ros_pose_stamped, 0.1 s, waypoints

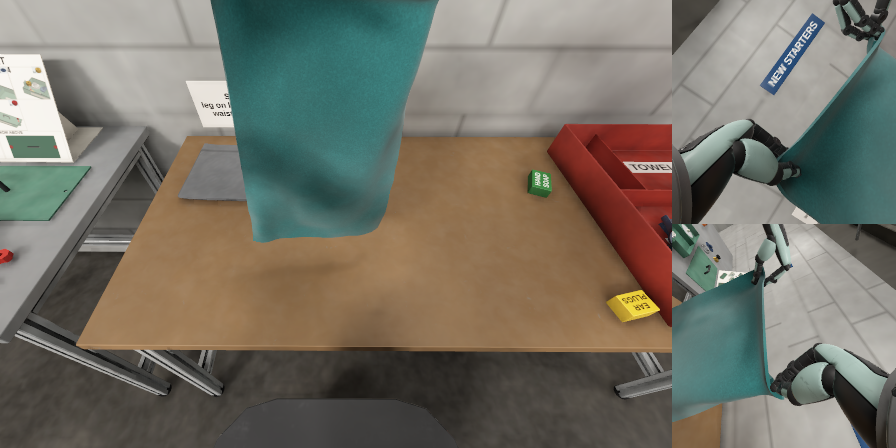R 501 -118 1381, 50 1 -87, 60 71 36, 0, tips 11 42 102, 18 38 103, 3 46 107. L 500 110 1383, 50 0 -87, -84 25 -48, 0, tips 15 -31 105, 19 -44 106, 3 -38 105. Base. Head 0 49. Camera 91 1 1466, 63 0 -78, 0 -100 0
right_pose: {position: {x: 0.5010, y: -0.1177, z: 1.3810}, orientation: {x: 0.365, y: 0.894, z: 0.102, w: 0.239}}
right_gripper: {position: 0.0000}
right_thumb: {thumb_x: 0.0112, thumb_y: 0.0416, thumb_z: 0.1022}
right_index: {index_x: 0.0175, index_y: 0.0382, index_z: 0.1034}
right_middle: {middle_x: 0.0032, middle_y: 0.0462, middle_z: 0.1065}
left_pose: {position: {x: 0.5001, y: 0.1097, z: 1.3834}, orientation: {x: -0.591, y: 0.764, z: -0.156, w: 0.205}}
left_gripper: {position: 0.0000}
left_thumb: {thumb_x: 0.0145, thumb_y: -0.0306, thumb_z: 0.1054}
left_index: {index_x: 0.0185, index_y: -0.0438, index_z: 0.1060}
left_middle: {middle_x: 0.0035, middle_y: -0.0376, middle_z: 0.1048}
base: {forward: 0.0000, left: 0.0000, turn_left: 0.000}
head: {pan: 0.001, tilt: 0.848}

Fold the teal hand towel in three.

right_pose: {position: {x: 0.5019, y: -0.1198, z: 1.3811}, orientation: {x: 0.361, y: 0.895, z: 0.101, w: 0.240}}
right_thumb: {thumb_x: 0.0194, thumb_y: 0.0726, thumb_z: 0.0793}
right_index: {index_x: 0.0154, index_y: 0.0186, index_z: 0.0906}
right_middle: {middle_x: 0.0044, middle_y: 0.0292, middle_z: 0.0965}
left_pose: {position: {x: 0.5011, y: 0.1097, z: 1.3826}, orientation: {x: -0.594, y: 0.763, z: -0.159, w: 0.198}}
left_gripper: {position: 0.0003}
left_thumb: {thumb_x: 0.0194, thumb_y: -0.0727, thumb_z: 0.0785}
left_index: {index_x: 0.0143, index_y: -0.0159, index_z: 0.0896}
left_middle: {middle_x: 0.0049, middle_y: -0.0261, middle_z: 0.0963}
base: {forward: -0.0001, left: -0.0588, turn_left: 0.000}
head: {pan: 0.003, tilt: 0.847}
